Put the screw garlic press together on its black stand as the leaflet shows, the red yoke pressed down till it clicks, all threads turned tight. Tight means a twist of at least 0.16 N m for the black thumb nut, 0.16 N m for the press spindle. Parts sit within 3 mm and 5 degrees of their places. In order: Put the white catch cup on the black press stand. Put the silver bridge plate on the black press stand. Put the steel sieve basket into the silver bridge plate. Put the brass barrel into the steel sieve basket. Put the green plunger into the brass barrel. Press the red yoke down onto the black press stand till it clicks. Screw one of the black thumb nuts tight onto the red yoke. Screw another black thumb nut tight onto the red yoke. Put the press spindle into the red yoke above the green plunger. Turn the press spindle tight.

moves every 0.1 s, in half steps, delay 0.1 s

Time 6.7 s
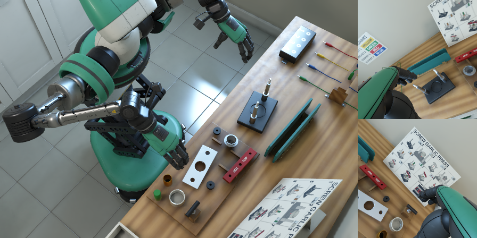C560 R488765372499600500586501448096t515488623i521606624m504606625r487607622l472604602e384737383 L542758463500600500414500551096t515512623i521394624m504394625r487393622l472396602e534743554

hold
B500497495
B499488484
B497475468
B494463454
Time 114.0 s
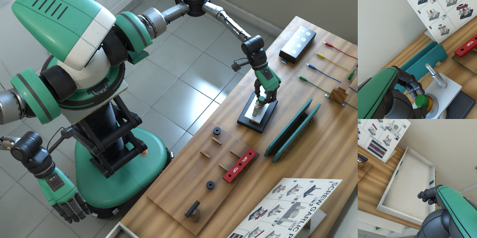C560 R420765335499600500565501424096t515488623i521606624m504606625r487607622l472604602e325737378 L577809448501600491435507575018t514475624i524441625m506441625r490457556l478458551e513770540

Lt503487497i498508497
L500500500
Li498509497
hold
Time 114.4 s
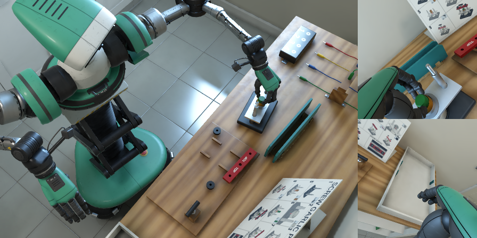C560 R420765335499600500565501424096t515488623i521606624m504606625r487607622l472604602e325737378 L577809448500600491435507575018t515474624i524441625m506441625r490457556l478458551e513770540

hold
Lt502491498i499506498m500502500
Lt500497500i500502500m500501500
Lt500501500i500499500m500499500
Lt500501500i500499500m500498500
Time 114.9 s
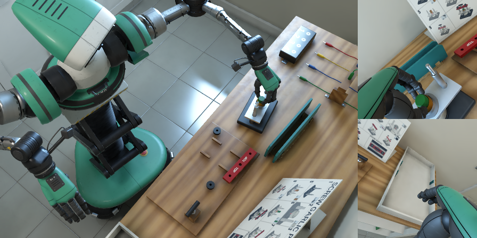C560 R420765335499600500565501424096t515488623i521606624m504606625r487607622l472604602e325737378 L577809448500600491435507575020t515475625i524440626m506441625r490457556l478458551e513770540

Lt500502500i500498500m500497500
Lt500502500i500497500m500497500
Lt500505499i500492499m500490500r500501502l500501501
Lt500510500i500486500m500485500r500503503l500501504
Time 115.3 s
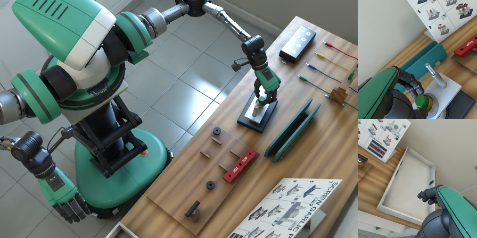C560 R420765335499600500565501424096t515488623i521606624m504606625r487607622l472604602e325737378 L577809448500600491435506575027t514478624i524436625m506436625r490457556l478459551e513770540

Lt501512500i500483500m500483500r500502506l500501503
Lt501508500r500500505l501501505
Lt500502500r500500503
Lt500499500r500500502l500500503
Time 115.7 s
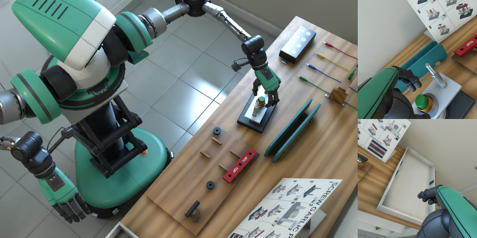C560 R420765335499600500565501424096t515488623i521606624m504606625r487607622l472604602e325737378 L577809448500600491435507575054t515488624i524419625m507420625r490459562l479460556e513770540

Lr500500502l500500502
Lr500500502
L500492500r500500502
L499464498l500500501
L497434493r500501501
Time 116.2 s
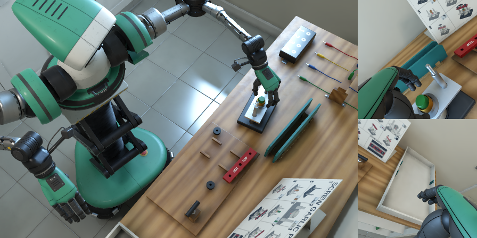C560 R420765335499600500565501424096t515488623i521606624m504606625r487607622l472604602e325737378 L577807448500600491435506575053t515487624i524419625m507419625r490459565l478460558e513770540

L489414477r500501501
L481414456502498499500l501501501
L473436429503496501500
L468468409504494500500
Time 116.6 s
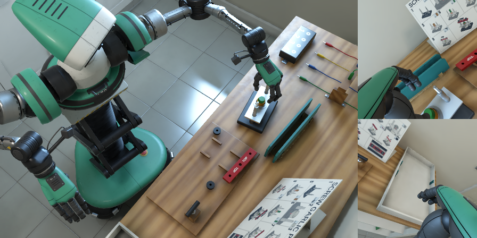C560 R420765335499600500565501424096t515488623i521606624m504606625r487607622l472604602e325737378 L573791440500600492434506574053t515487624i524419625m507419625r490460566l479461560e518771532

L463500398504494500500
L463522398504494498500
L462538401504494498500e524512429
L463544404504494500500
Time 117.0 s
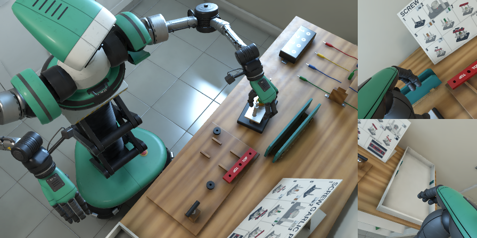C560 R420765335499600500565501424096t515488623i521606624m504606625r487607622l472604602e325737378 L566794420501600495430504572053t515487624i524419625m507419625r490460566l479461560e524774517

L463546404504494500500
L465550404
L465556408502496499500
L468562414502494499500
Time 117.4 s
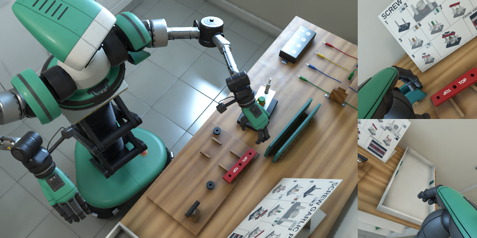C560 R420765335499600500565501424096t515488623i521606624m504606625r487607622l472604602e325737378 L559804401500600498428502570053t515487624i524419625m507419625r490460566l479461560e527778500

L471572425502494499500
L477582438502496499500
L486578462e495522471
L492566484
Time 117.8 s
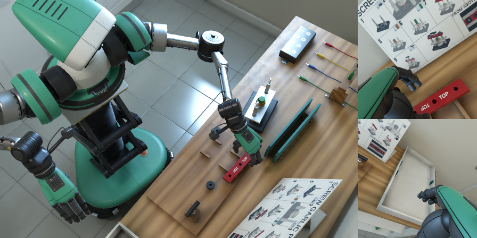C560 R420765335499600500565501424096t515488623i521606624m504606625r487607622l472604602e325737378 L554819388501600499426501568053t515487624i524419625m507419625r490460566l479461560e526783489

L498536496
L497514499500500500500
L500500500
hold
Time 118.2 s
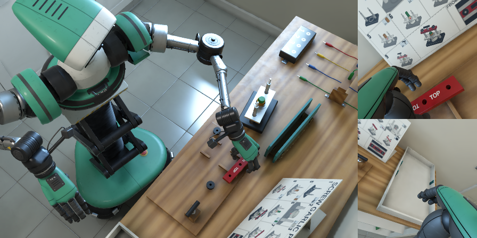C560 R420765335499600500565501424096t515488623i521606624m504606625r487607622l472604602e325737378 L554824387501600499426501568053t515487624i524419625m507419625r490460566l479461560e526784489

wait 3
L501498502
hold
hold
Lt500499500i500501500
L496508500500502500500t500495500i500505500m500505500
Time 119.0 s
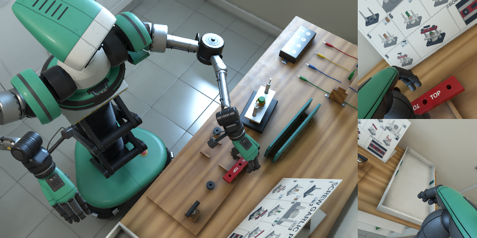C560 R420765335499600500565501424096t515488623i521606624m504606625r487607622l472604602e325737378 L554824388501600499426501568053t515487624i524419625m507419625r490460566l479461560e526784489

L493516499
L493518499500502500500t500495500i500505500
L497514499t500496500i500505500m500505500
Lt500496500i500505500
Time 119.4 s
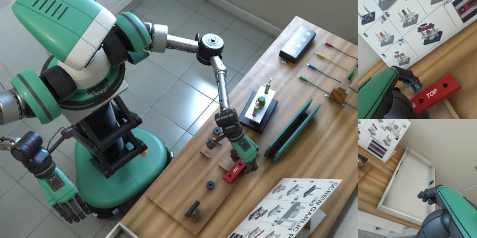C560 R420765335499600500565501424096t515488623i521606624m504606625r487607622l472604602e325737378 L553827387501600499427501568041t515482624i524425625m506425625r490460566l479461560e526785490

Lt500496500i500505500m500504500
Lt500496500i500505500m500504500
Lt500496500i500505500m500504500
Lt500496500i500505500m500504500
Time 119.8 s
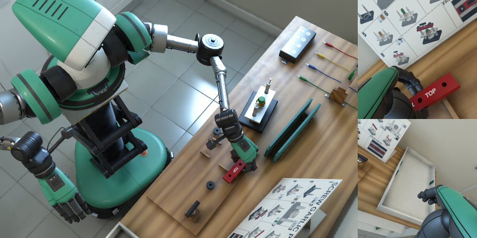C560 R420765335499600500565501424096t515488623i521606624m504606625r487607622l472604602e325737378 L553827387501600499427501568032t515478625i524432625m506431625r490460566l479461560e526786490

Lt500501500i500505500m500504500
Li499501500m500504501
Lt500498499i499502499m499500500
Lt501481496i499508498m500505498r500499499l500499499
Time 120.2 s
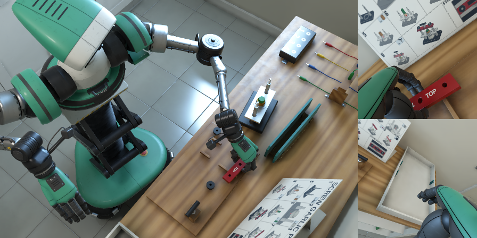C560 R420765335499600500565501424096t515488623i521606624m504606625r487607622l472604602e325737378 L553827387501600499427501568030t515479625i524434626m506434626r490460566l479461560e526786490

L499496503t503467490i498515496m499512495r500500497l500500497
L499474503t504459484i497520493m499517492l501500497
L502448504t504462484m499518492r500500497l501500497
L502418510t504462484i497523492m500519492r500500497l501499497
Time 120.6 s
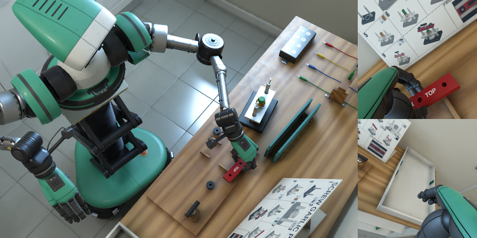C560 R421765335499600500565501424096t515488623i521606624m504606625r487607622l472604602e325737378 L553823388501600499427501568026t515474624i523434626m505434625r490460563l479461557e526784490

L506400522500498500500r500500497
L514394538500496500500r500500497l500500498e506458522
L520398552500494500500m498519491r500500497l500500498
L526410568500492500500
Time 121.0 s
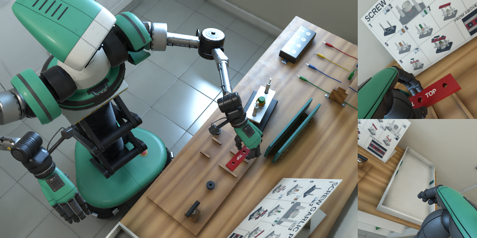C560 R420765335499600500565501424096t515488623i521606624m504606625r487607622l472604602e325737378 L556803394501600499425501566026t515475624i523434626m507434625r490460559l479460554e527777494

L528422577500492500500t505461483i497522492r500499498l500499498
L532434586500490500500
L535442592500490500500
L537452596503490501500r499499499l500499499
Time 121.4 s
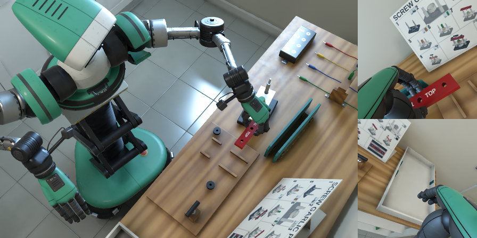C560 R420765335499600500565501424096t515488623i521606624m504606625r487607622l472604602e325737378 L562790411501600498421502561026t515475624i523434626m505434625r491459557l479459552e527773505

L536458598503490501500
L537462600500488500500
L539462601500488500500r500499499
L538464599500488500500
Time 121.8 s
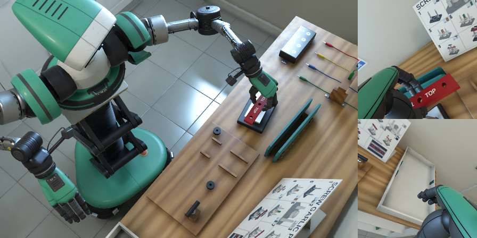C560 R420765335499600500565501424096t515488623i521606624m504606625r487607622l472604602e325737378 L570782431501600499417502555026t515475624i523434626m505434625r490459557l478458551e524771518

L537466596500488500500
L529482579500490500500
L522496560
L511506532502496499500
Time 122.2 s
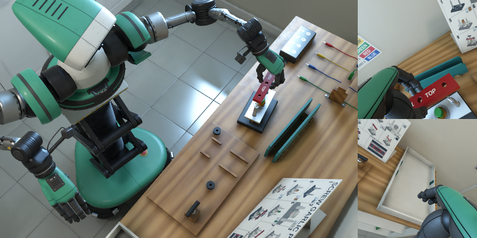C560 R420765335499600500565501424096t515488623i521606624m504606625r487607622l472604602e325737378 L576778447501600499413502549026t515475624i523434626m505434625r490458556l478458551e521770527

hold
hold
hold
hold
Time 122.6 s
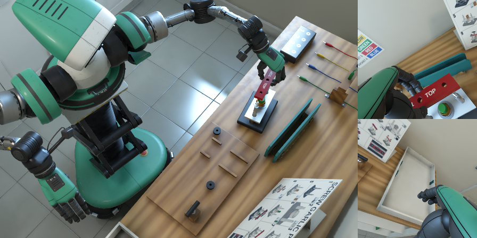C560 R420765335499600500565501424096t515488623i521606624m504606625r487607622l472604602e325737378 L576779448502600499413502548026t515475624i523434626m505434625r490458556l478458551e520770528

Lt504462484r500499499
L500498500498500501500
L500506500495502503500
L503518501492502506500
L501534502
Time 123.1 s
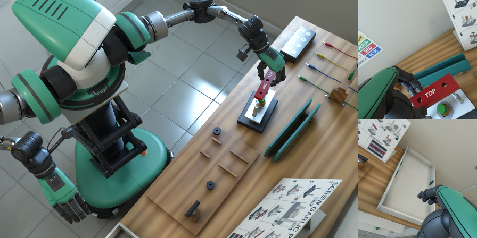C560 R420765335499600500565501424096t515488623i521606624m504606625r487607622l472604602e325737378 L577780448500600496413502549026t514475624i523434626m505434625r490457556l478458551e519770530

L500544500
L500544500
L499536498
L498520501
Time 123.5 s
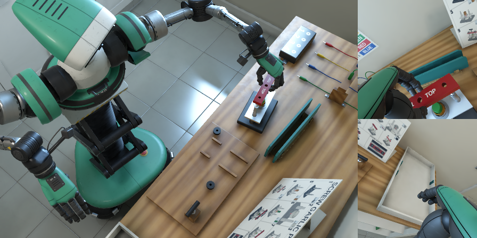C560 R420765335499600500565501424096t515488623i521606624m504606625r487607622l472604602e325737378 L577789448499600495413501549026t514475624i523434626m505434625r490457556l478458551e518771533

L498506501
hold
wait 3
L499498498t503462484
hold
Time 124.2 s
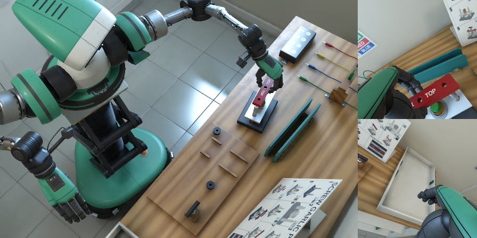C560 R420765335499600500565501424096t515488623i521606624m504606625r487607622l472604602e325737378 L577790448499600495413501549026t514475624i523434626m505434625r490457556l478458551e517771533

hold
hold
hold
L498500501
L498504501
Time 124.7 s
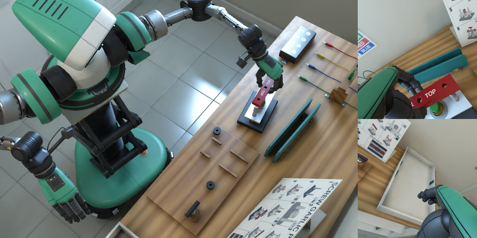C560 R420765335499600500565501424096t515488623i521606624m504606625r487607622l472604602e325737378 L577790448499600495413501549026t513475624i523434626m505434625r490457556l478458551e517771533

L500508500
L500508500
L500508500
L498510501
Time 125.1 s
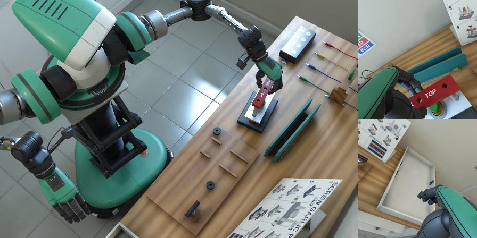C560 R420765335499600500565501424096t515488623i521606624m504606625r487607622l472604602e325737378 L577792448499600495413501549026t513475624i523434626m505434625r490457556l478458551e517771534

L500510500
L501510502
L501512502
L501498502
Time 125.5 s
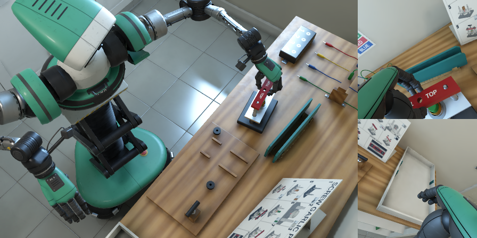C560 R420765335499600500565501424096t515488623i521606624m504606625r487607622l472604602e325737378 L576794448499600495413502549025t514475624i523435626m505434624r490457556l478458551e517771534

hold
hold
Lm501517493
hold
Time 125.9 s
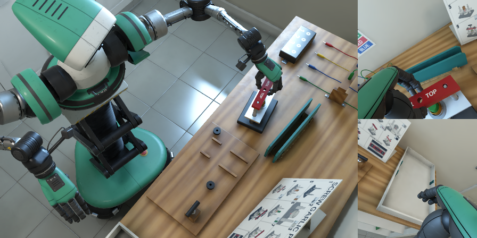C560 R420765335499600500565501424096t515488623i521606624m504606625r487607622l472604602e325737378 L576793448499600496413501549026t514475624i523435626m505434624r490457556l478458551e517771534

hold
L501482502
L500466500
L500448500
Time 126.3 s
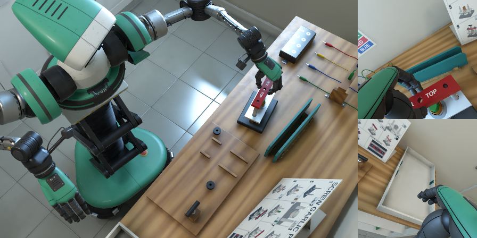C560 R420765335499600500565501424096t515488623i521606624m504606625r487607622l472604602e325737378 L577790448499600496413501549026t513475624i523435626m507434625r490457556l478458551e517771533

L497444499
L498442501
L498452501
L500470500
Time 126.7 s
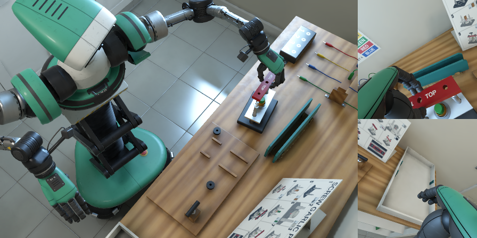C560 R420765335499600500565501424096t515488623i521606624m504606625r487607622l472604602e325737378 L576780448499600495413501549025t512475624i523435626m507433625r490457556l478458551e519770530

L500488500t506462484m499519492
hold
hold
L500506500500494500500
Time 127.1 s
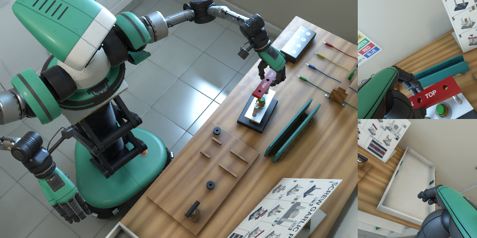C560 R421765335499600500565501424096t515488623i521606624m504606625r487607622l472604602e325737378 L577779448499600495413501549025t512475624i523435626m507433625r490457556l478458551e520770529

L499518498499490498500t507461484m498519491
L499534498
L499544498
L500546500
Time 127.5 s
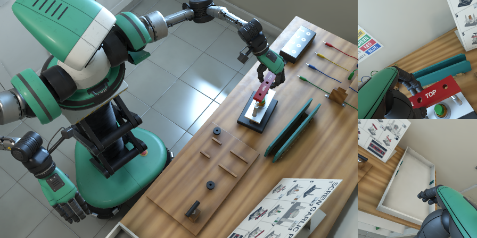C560 R420765335499600500565501424096t515488623i521606624m504606625r487607622l472604602e325737378 L577785448500600495411502545026t513475624i523435626m506434625r490457556l478458551e519771531

L498538501
L498522501
hold
L500498500t507461483
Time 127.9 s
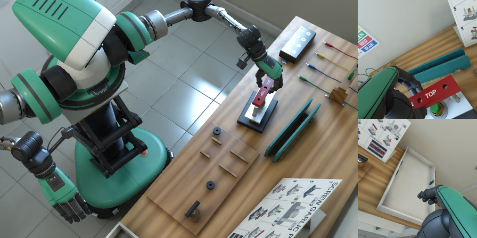C560 R420765335499600500565501424096t515488623i521606624m504606625r487607622l472604602e325737378 L577790448500600495411502545026t513475624i523435626m506434625r490457556l478458551e518771533

hold
hold
hold
L498500501
